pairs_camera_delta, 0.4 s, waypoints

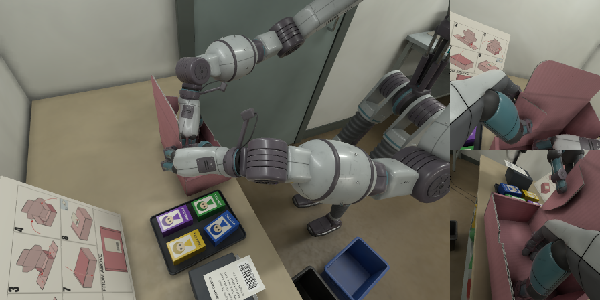R -113 -8 866, -6 66 75, -19 73 -66, 56, tips 21 20 154, 30 96 154, 5 96 154. L -114 2 668, -41 -16 90, 89 -29 36, 12, tips 23 -44 151, 31 -77 153, 6 -77 153. Base. Camera 1474, 7 -66 -75

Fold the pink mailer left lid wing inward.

R: position x=-1 y=+6 z=+6 rotation rx=-1.1 ry=-0.2 rz=+0.0 grip=-4 thumb thumb_x=+0 thumb_y=+4 thumb_z=-1 index index_x=+0 index_y=+0 index_z=+0 middle middle_x=+0 middle_y=+0 middle_z=+0 | L: position x=+14 y=+18 z=-14 rotation rx=+0.0 ry=+0.1 rz=+0.0 grip=+7 thumb thumb_x=+0 thumb_y=+4 thumb_z=+0 index index_x=+0 index_y=-4 index_z=+0 middle middle_x=+0 middle_y=-6 middle_z=+0
